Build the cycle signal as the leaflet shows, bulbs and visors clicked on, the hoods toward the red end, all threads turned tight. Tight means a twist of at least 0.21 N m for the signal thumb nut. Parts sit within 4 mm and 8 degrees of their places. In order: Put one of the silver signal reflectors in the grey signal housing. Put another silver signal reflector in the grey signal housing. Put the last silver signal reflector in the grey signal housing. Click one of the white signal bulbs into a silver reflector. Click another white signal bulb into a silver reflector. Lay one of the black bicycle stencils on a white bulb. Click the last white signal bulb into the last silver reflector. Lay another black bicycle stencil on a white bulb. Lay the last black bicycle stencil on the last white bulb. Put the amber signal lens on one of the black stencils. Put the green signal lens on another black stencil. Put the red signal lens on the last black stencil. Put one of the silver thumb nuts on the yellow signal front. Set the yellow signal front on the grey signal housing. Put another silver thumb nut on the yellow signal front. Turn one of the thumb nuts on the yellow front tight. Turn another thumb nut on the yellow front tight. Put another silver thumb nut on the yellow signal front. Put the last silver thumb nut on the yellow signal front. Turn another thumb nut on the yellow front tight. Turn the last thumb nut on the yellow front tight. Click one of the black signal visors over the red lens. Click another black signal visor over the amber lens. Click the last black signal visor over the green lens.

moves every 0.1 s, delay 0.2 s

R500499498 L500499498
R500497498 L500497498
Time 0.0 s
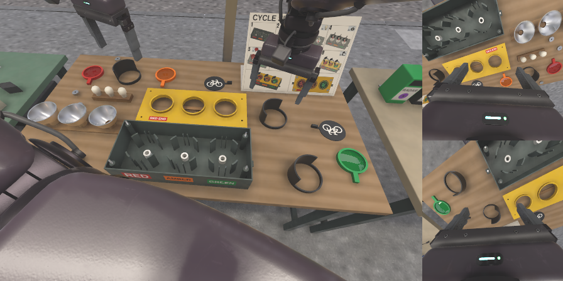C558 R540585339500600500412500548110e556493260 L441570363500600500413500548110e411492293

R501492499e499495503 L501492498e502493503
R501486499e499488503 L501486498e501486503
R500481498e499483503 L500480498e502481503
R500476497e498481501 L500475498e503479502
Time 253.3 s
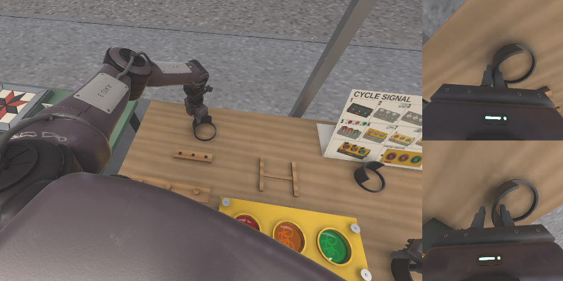C558 R651679245499600500563500423034e621562195 L483679390500600500565500424005e450567337

hold
hold
hold
hold
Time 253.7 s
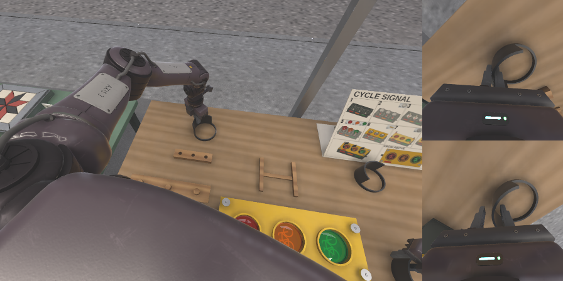C558 R651679245500600500563500423031e621562195 L483679390500600500565500424005e450567337

hold
hold
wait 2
R499484500 L499482499
R498467500 L498465499
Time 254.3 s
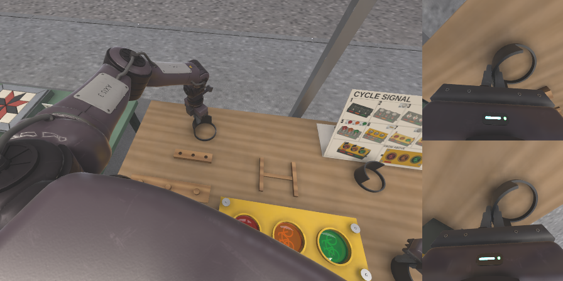C558 R651679245500600500563500423004e621562195 L483679390500600500565500424005e450567337

R494454500 L498451499
R488449501 L498444498
R477453505500498501500 L498445498
R464463510500497501500 L498454498
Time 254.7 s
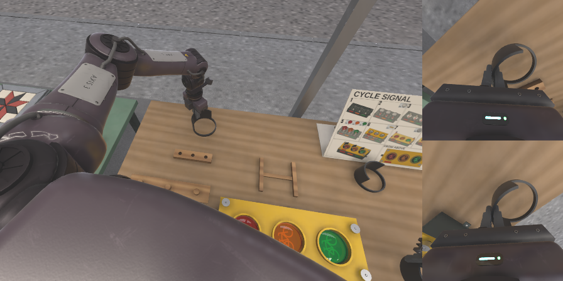C558 R649664245500600500563500423004e619555186 L483662390500600500565500424005e441555338

R454477513500497500500 L499473500
R449489515500496500500 L499491500
R447495515500495500500
R445496514500495500500
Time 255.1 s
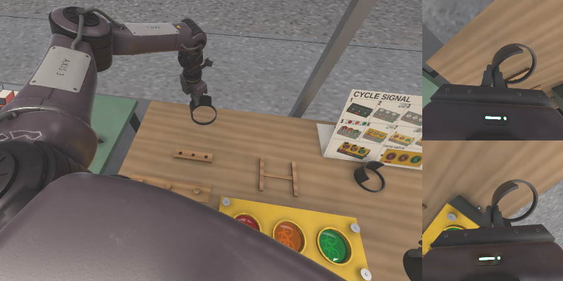C558 R633650250500600500567500425004e619552183 L483646390500600500566500424005e438548338

R445497514500496501500
R446497514500496501500e506508526
R446496514500496500500e507506531
R446496514500496500500
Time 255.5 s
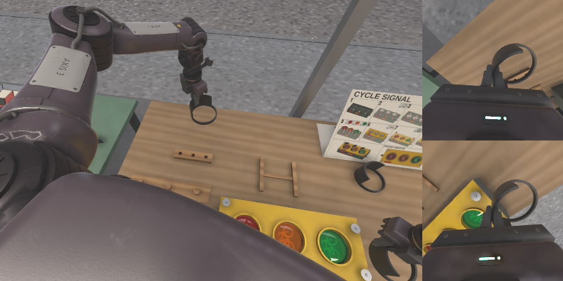C558 R609648257500600500572500430004e621555190 L483646390500600500565500424005e438548338

R446497514500496500500
R445497515500496500500e502508551
R446496515500496500500e499499559
R447496514500495500500e495491563
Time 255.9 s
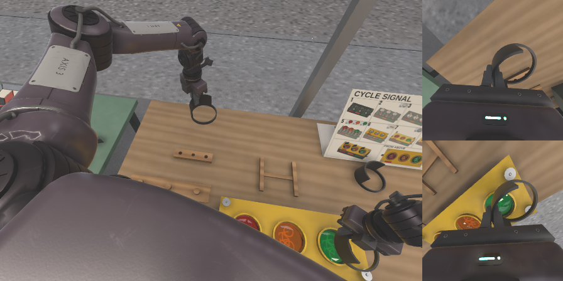C558 R585647264500600500576500435004e623558208 L483646390500600500565500424005e438548338

R446497514500496501500e488485567
R446496514500496501500e479480570
R446496514500496500500e469478571
R446496514500496500500e461479567
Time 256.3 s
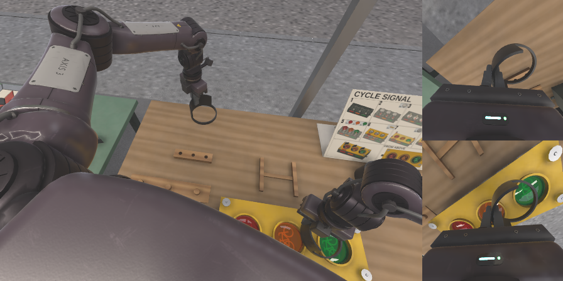C558 R561646271500600500580500440004e618552237 L483646390500600500565500424005e438548338

R446496513500495500500e458489557
R447497513500495500500e458500546 Le505500501
R446497513500496501500e454498541
R448496513500496501500e450490536
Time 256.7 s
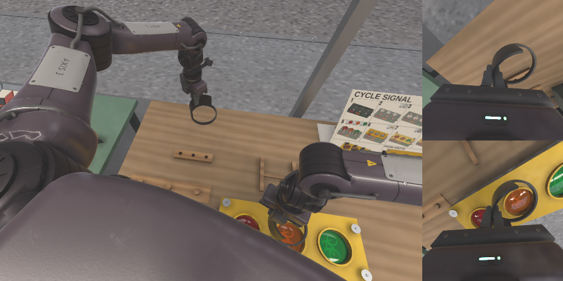C558 R538645278501600500584500446004e600548264 L483647390500600500566500424005e438548337

R452495513501496500500
R459497510501497500500
R476498504500498501500
R494499500
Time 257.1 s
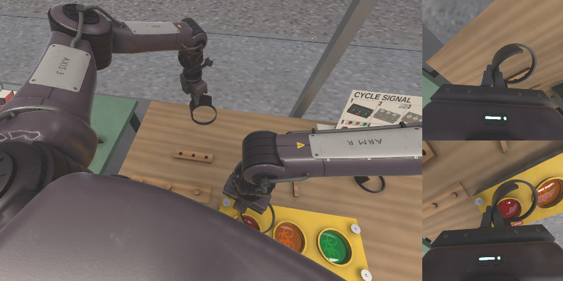C558 R516644285501600500587500451004e580546277 L483647390500600500565500424005e439548337

hold
hold
hold
hold
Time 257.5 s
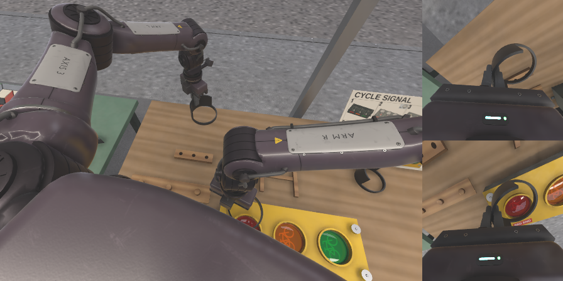C558 R512643286500600500588500452004e579546278 L484647390500600500565500424005e439547337

hold
R501500498
L501499498
hold
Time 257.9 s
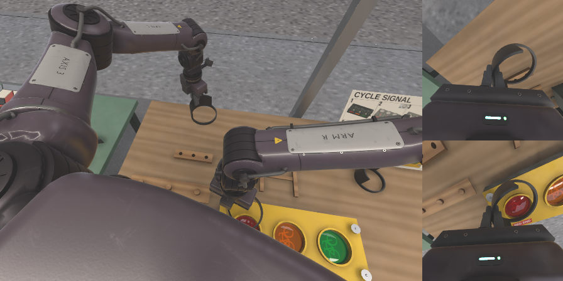C558 R512643286500600500588500452004e579546278 L483647390500600500565500424005e439547337

hold
R500499499
B500497502
B499488509
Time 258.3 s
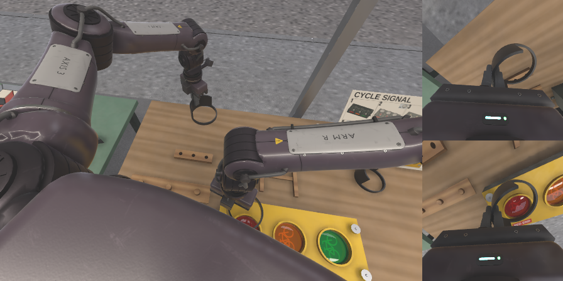C558 R512644286500600500588500452004e579546278 L484647390500600500565500424005e439548337

B498475519
B497463529
B497452536
B497445541
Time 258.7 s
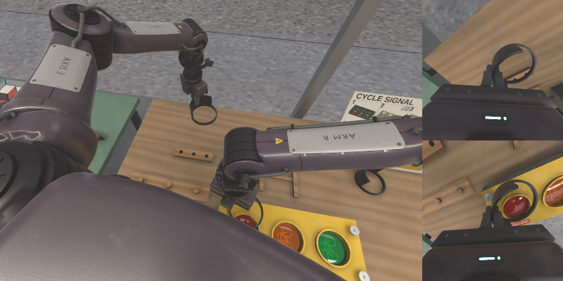C558 R513644285500600499588500452004e583546276 L485647389500600499565499424005e441547334

B496440544
B496439546
B497441546
B498446543
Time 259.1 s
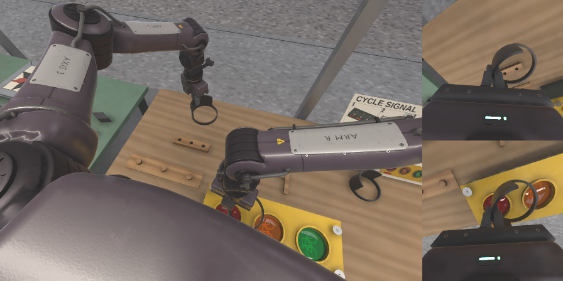C558 R513643286500600500588500452004e581546278 L484646390500600500565500424005e440548335

B498452537
B497461530
B498472521
B499485511
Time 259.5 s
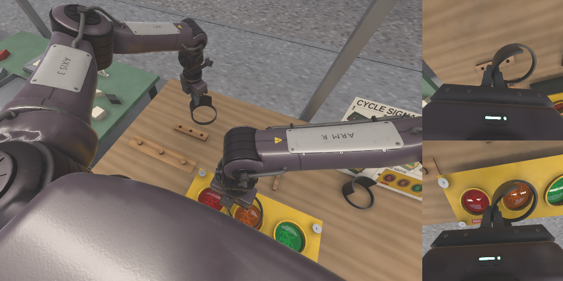C558 R512644286500600500588500452004e579546278 L483647390500600500565500424005e439548336

hold
hold
hold
hold
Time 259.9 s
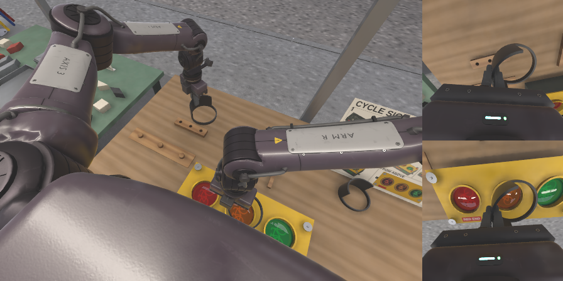C558 R512643286499600500588500452004e578546278 L483647390500600500565500424005e438548338

hold
hold
hold
hold
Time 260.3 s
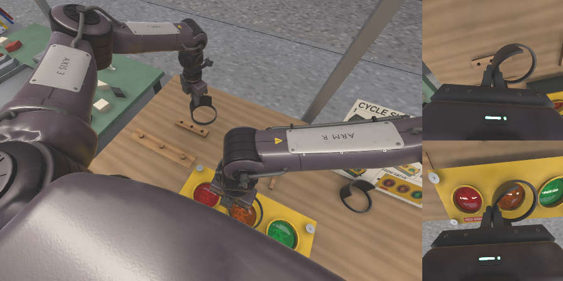C558 R512643286500600500588500452004e580546277 L484647389500600500565500424005e439547337

hold
hold
R500509499
R499519499
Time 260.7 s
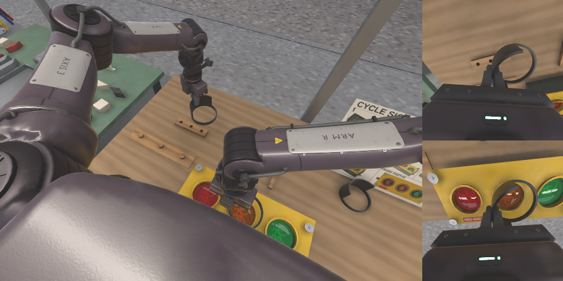C558 R512644286500600500588500452004e579546278 L484647390500600500565500424005e439548337

R499519499 L501498498
R499514499
R500508498
hold
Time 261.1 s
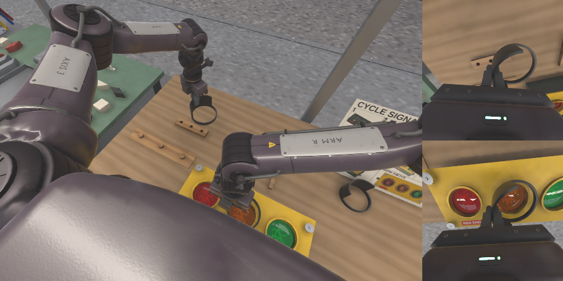C558 R512651286500600500588500452004e578551278 L484647390500600500565500424005e439547337

R500499499
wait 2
R501500498
R501501498
R501502498
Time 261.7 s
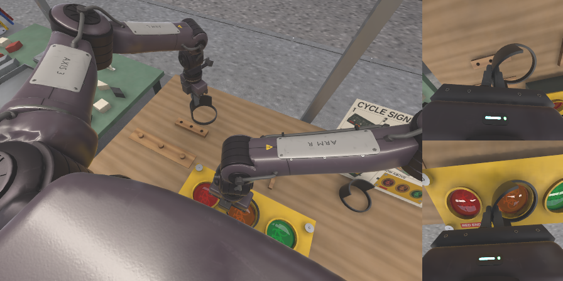C558 R512652286500600500588500452004e577551278 L484647390500600500565500424005e439547337

R501504498
R501505498
R500505498
R500505499
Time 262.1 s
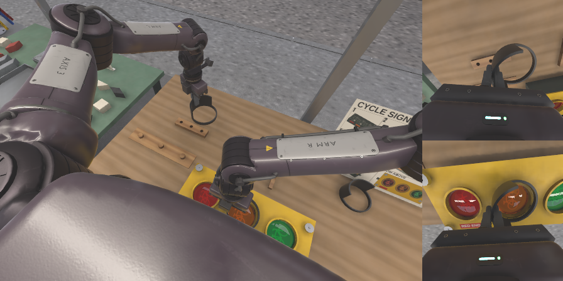C558 R512654286500600500588500452004e577552278 L484647390500600500565500424005e439547337

R500505499
R500505499
R500499499
hold
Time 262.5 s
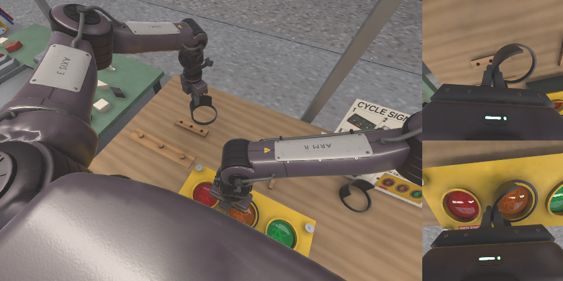C558 R512656286500600500588500452004e577554279 L484647390500600500565500424005e439547337

R501500499
hold
hold
hold
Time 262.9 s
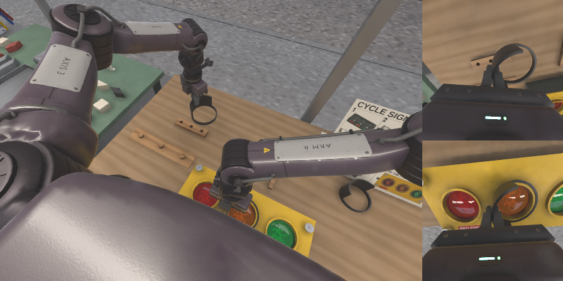C558 R512656286500600500588500452004e577554278 L484647390500600500565500424005e439548337

R500500499500500500526
hold
hold
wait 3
R501499498
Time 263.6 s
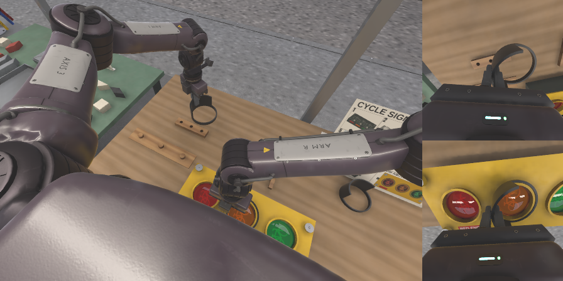C558 R512656286500600500587500452022e577554279 L484647390500600500565500424005e439548337

R501489498
R500477498501500500540
R504474496500489500540
R510479493500474500540
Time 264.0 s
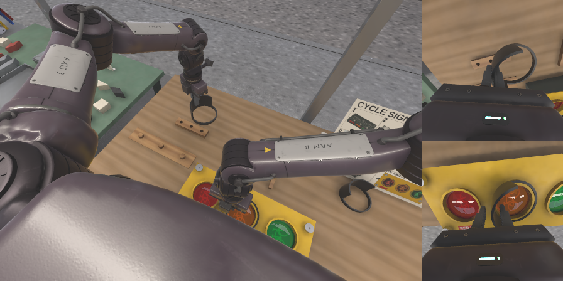C558 R512653286500600500588500452037e578551278 L484647390500600500565500424005e439547337

R514488491500463500539
R515496491500458500500
R516499491500456500500
R516500490500455500500e508484494
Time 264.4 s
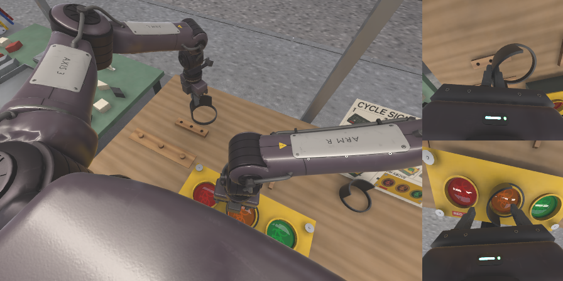C558 R516645283500600500600500493095e582543276 L484647390500600500565500424005e439547337

R516500490500455500500e506483494
R516499490500456500500
R514499491500460500500
R512500492500465500500
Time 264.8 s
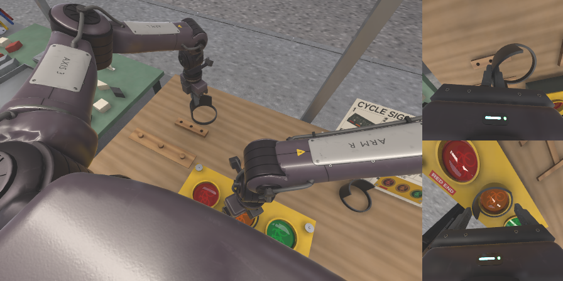C558 R523645280500600500581500558098e586536273 L484646390500600500565500424005e439547337

R508504495500477500500
R503509498500491500500
R497516500
R494522502
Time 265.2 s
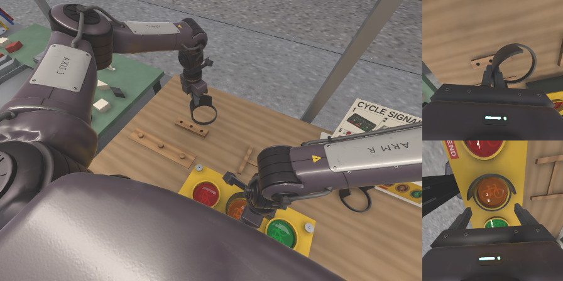C558 R527646277500600500549500587098e587534272 L483646390500600500565500424005e439547338

R494523502
R496520501
R498517500
R500514498
